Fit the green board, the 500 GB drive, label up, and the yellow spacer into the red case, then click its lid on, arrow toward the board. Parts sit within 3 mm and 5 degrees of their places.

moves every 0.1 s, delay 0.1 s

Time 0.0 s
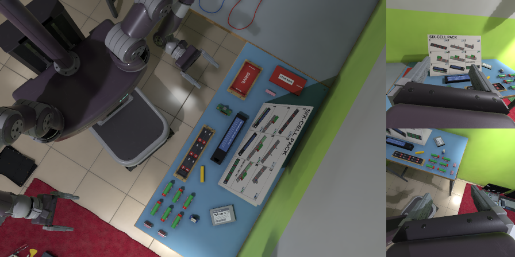C581 R402808227566573483491486401094e369699258 L521815353576508435435513425094e502753417

hold
L501500500502500500500
L503501501504500501494
L508505503512500502500
L515509505523501504492
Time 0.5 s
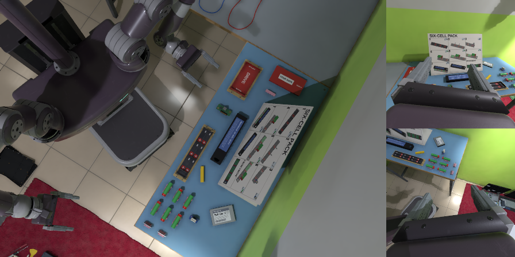C581 R402808228566573483491486401094e369699258 L522815353576512436435516426088e502752416

L520512509531503506500
L522514514535504508490
L521515519536506510500
L519514523536507511500
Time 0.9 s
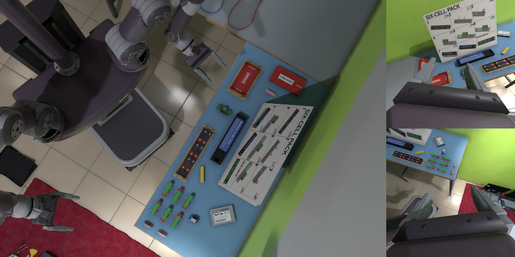C581 R403808227566573483491486401094e369699258 L530821358570546445429540443070e507733404

R499499500 L518512528535507511500
L515511531533507512500
L512511534531508514500
L511511538530508516500
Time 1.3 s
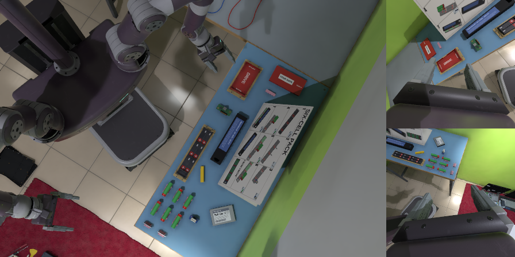C581 R402808227566573483491486401094e369699258 L537827370554579470416548474070e507715390

L508508538527507515500
L505506535522506514500
L502504526515504511500
L500503515509502507500
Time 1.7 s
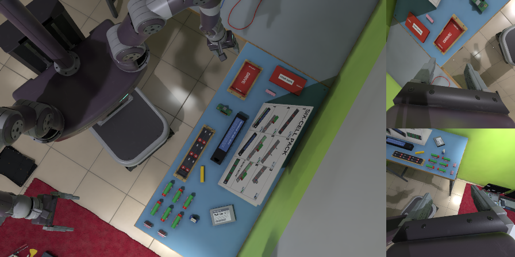C581 R403808227566573483491486401094e369699258 L540830385533594495406533498070e506709383

L500501507
hold
hold
hold
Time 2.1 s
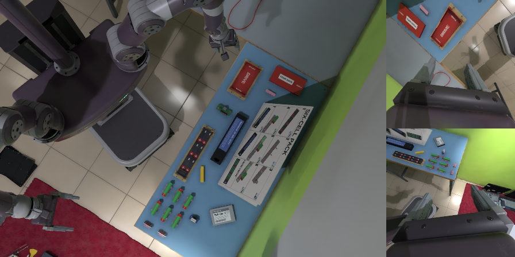C581 R402808227566573483491486401094e369699258 L540831387529596500404529501070e507710382

hold
B500499499
B502496490
B506490474
B509483458
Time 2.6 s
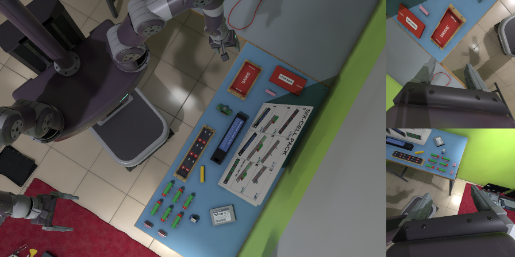C581 R402807227566573483491486401094e368699257 L540831387529596499404529501070e507710380

B511477445
B512473436
B513472433
B513473435
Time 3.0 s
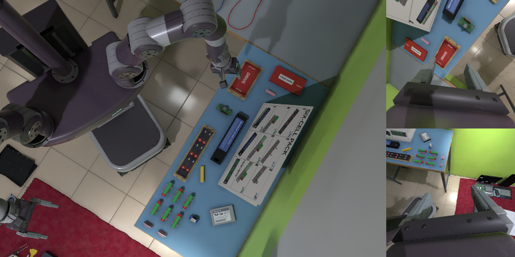C581 R379808220562573473475486404094e351699255 L541831355529596495406529516070e507709355

B512476441
B509481453
B506488469
B503494485
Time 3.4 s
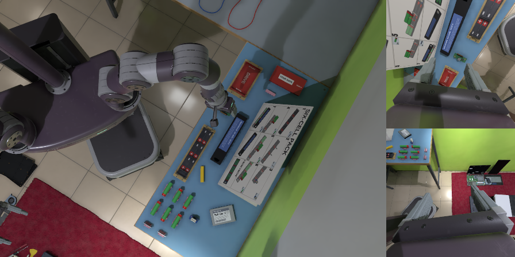C581 R353808215557573463459486410094e332699256 L536831321528596490410529532070e503710327

hold
hold
hold
hold
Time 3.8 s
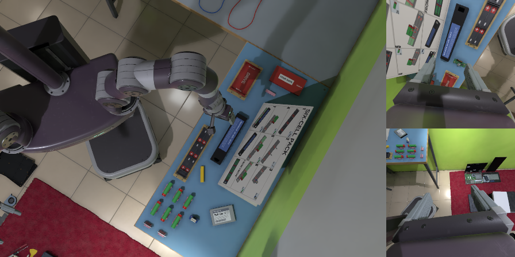C581 R349807216556573461456486411094e329699256 L535831316527596489411529535070e501710323

hold
hold
hold
hold
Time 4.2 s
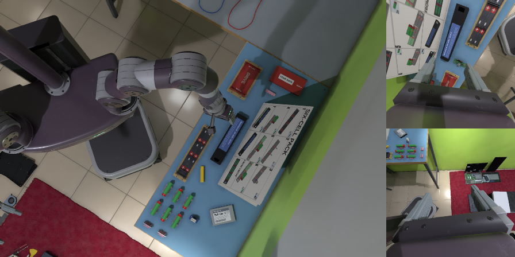C581 R349808216556573461457486411094e329699256 L534831316527596489411529535070e501710323

R500501501 L500501501
R500506500e500506500 L500506500e500507500
R499513500e500514501 L499513500e500514500
R499520500e499521500 L499520500e500520500
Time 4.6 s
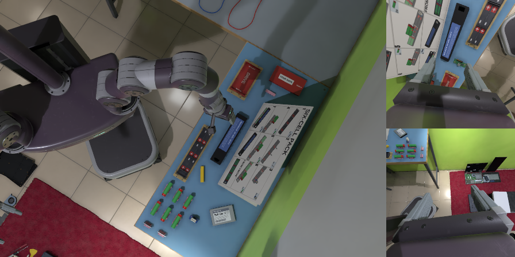C581 R349809216556573461457486411094e329700256 L535832316527596489411529535070e502711323

R499525500e498525497 L499525500e502525500
R500527501e498526497 L499527500e502527500
R500525501e499524499 L499524500e501525500
R500521501e501522501 L500520501e499521500
